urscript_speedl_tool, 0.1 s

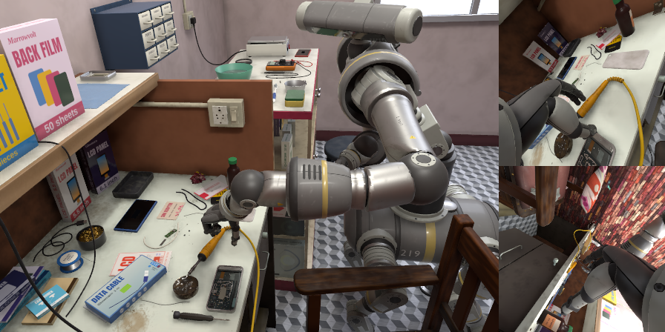R 154 598 895, -95 31 2, -3 0 -100, 56, tips 12 -7 104, 13 85 105, 5 37 62, -8 34 55, -18 33 50. L -89 564 650, -1 100 0, 77 0 -64, 46, tips 12 -11 104, 20 -70 105, 5 -70 105, -8 -33 55, -18 -32 50. Camera 1386, -3 50 86, 100 6 0

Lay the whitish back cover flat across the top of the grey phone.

speedl(in_tool([0.000, 0.000, 0.000, 0.00, 0.00, 0.00]), a=5) # right
rq_move(78) # right
set_thumb([0.000, 0.000, 0.000]) # right
set_index([0.000, 0.000, 0.000]) # right
set_middle([0.000, 0.000, 0.000]) # right
set_ring([0.000, 0.000, 0.000]) # right
set_little([0.000, 0.000, 0.000]) # right
speedl(in_tool([0.083, -0.081, -0.009, -0.03, 0.02, 0.69]), a=5) # left
rq_move(110) # left
set_thumb([0.000, 0.000, 0.000]) # left
set_index([0.000, 0.000, 0.000]) # left
set_middle([0.000, 0.000, 0.000]) # left
set_ring([0.000, 0.000, 0.000]) # left
set_little([0.000, 0.000, 0.000]) # left
